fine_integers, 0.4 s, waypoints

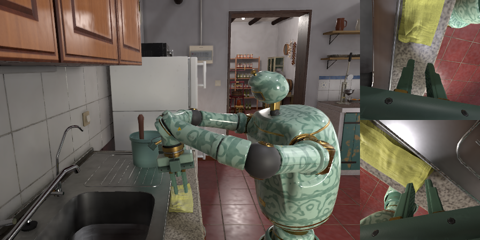R 540 13 63, -12 10 -99, 64 -75 -15, 20. L 550 212 91, -15 3 -99, -97 17 16, 20. Camera 665 983 475, -15 -97 -20, -99 15 -2
54014,1292,6273,-28210,-10367,1247,1958,55045,21184,9066,19506,-23290,-1863,2042

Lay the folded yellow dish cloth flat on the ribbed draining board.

52865,1053,6140,-30305,-3583,562,1958,51333,25336,11589,19883,-23767,-888,2042
